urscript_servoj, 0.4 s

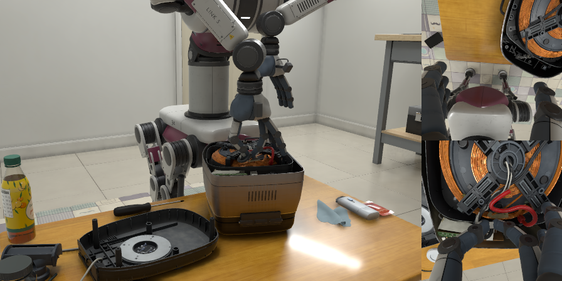R joints 141 27 34 94 -69 -40 -30, 655 -213 198, -2 6 -100, 18 98 5, 0, tips 0 -11 144, 23 79 145, 0 7 146, -23 80 144. L joints 138 4 62 119 89 61 22, 459 -27 272, 0 0 -100, 0 -100 0, 126, tips 0 76 145, 23 -74 147, 0 -74 147, -23 -74 147. Torso joints 27. Camera 1438 -738 477, -85 45 -26, 47 88 1
servoj([2.4615, 0.4702, 0.5946, 1.6450, -1.2030, -0.7046, -0.5311]) # right
rq_move(255) # right
set_thumb([0.000, -0.011, 0.144]) # right
set_index([0.023, 0.079, 0.145]) # right
set_middle([0.000, 0.007, 0.146]) # right
set_ring([-0.023, 0.080, 0.144]) # right
servoj([2.4048, 0.0775, 1.0888, 2.0804, 1.5449, 1.0600, 0.3846]) # left
rq_move(0) # left
set_thumb([0.000, 0.076, 0.145]) # left
set_index([0.023, -0.074, 0.147]) # left
set_middle([0.000, -0.074, 0.147]) # left
set_ring([-0.023, -0.074, 0.147]) # left
set_torso([0.027])

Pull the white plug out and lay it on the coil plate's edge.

servoj([2.5602, 0.2702, 0.3891, 1.7590, -1.4436, -0.4919, 0.2702]) # right
set_thumb([0.000, 0.020, 0.125]) # right
set_middle([0.000, -0.037, 0.111]) # right
servoj([2.4039, 0.0770, 1.0882, 2.0794, 1.5446, 1.0597, 0.3844]) # left
